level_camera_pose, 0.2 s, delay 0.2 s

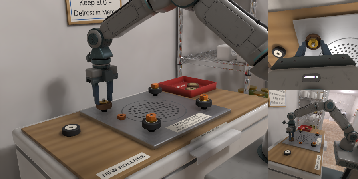R -125 308 963, -1 100 0, 75 0 66, 46. Camera 381, -1 27 96, 100 4 0
R469577491499600500575500566046

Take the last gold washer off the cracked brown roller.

R469577491499600500575500566006
